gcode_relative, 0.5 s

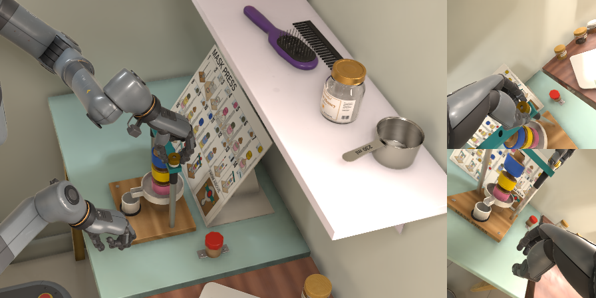R 310 -188 81, 0 0 -100, 100 0 0, 29, tips 16 24 123, 26 70 125, 6 69 124, -13 40 67. L 479 -114 251, -1 -1 -100, -99 11 1, 21, tips 16 -28 124, 25 -66 125, 6 -64 126, -13 -40 67. Base. Camera 139 -1202 1350, 29 67 -68, 94 -32 8

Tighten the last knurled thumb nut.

T2 G91 G1 X1.2 Y0.5 Z0.5 A0.1 B-0.3 C12.1 S3.4
T2 M100 (thumb) 2.1 -13.7 -4.4
T2 M100 (index) -1.2 6.9 -2.6
T2 M100 (middle) 0.0 6.7 -2.2
T2 M100 (ring) 0.0 0.3 -4.8
